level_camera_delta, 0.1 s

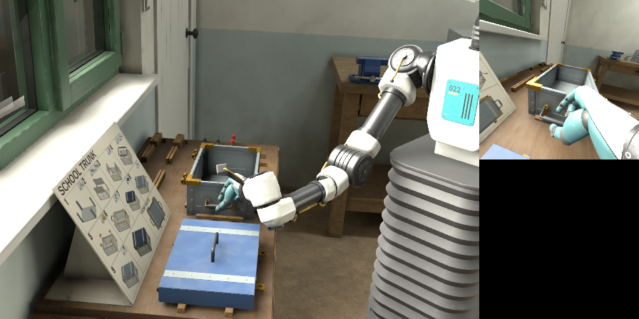R -21 673 1322, -50 81 30, 10 -28 95, 15, tips 15 26 124, 15 68 125, 6 44 75, -10 40 66, -22 39 59. Base. Camera 765, 2 38 92, 100 -4 0

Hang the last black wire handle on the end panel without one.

R501495498500500496500t500500500i500500500m500500500r500500500l500499500 B500500500
